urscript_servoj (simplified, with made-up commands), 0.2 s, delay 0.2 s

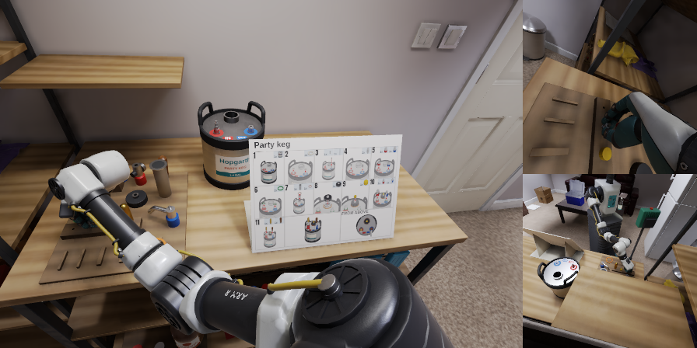R joints 45 1 74 14 -79 -21, 658 -195 43, 0 0 -100, 93 37 0, 2, tips 15 37 124, 24 55 126, 6 54 125, -10 41 62, -21 40 56. Torso joints 282. Base. Head -56 38. Camera 83 -74 609, 38 -65 -65, -83 -56 7
servoj([0.7908, 0.0121, 1.2867, 0.2436, -1.3823, -0.3589])
rq_move(248)
set_thumb([0.015, 0.037, 0.124])
set_index([0.024, 0.055, 0.126])
set_middle([0.006, 0.054, 0.125])
set_ring([-0.010, 0.041, 0.062])
set_little([-0.021, 0.040, 0.056])
set_torso([0.282])
set_base([0.000, 0.000, 0.0000])
set_head([-0.9786, 0.6627])

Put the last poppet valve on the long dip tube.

servoj([0.8163, 0.0353, 1.3590, 0.2632, -1.4781, -0.3405])
rq_move(255)
set_thumb([0.016, 0.041, 0.123])
set_index([0.023, 0.052, 0.125])
set_middle([0.006, 0.053, 0.124])
set_ring([-0.010, 0.040, 0.062])
set_base([0.000, 0.000, -0.0001])
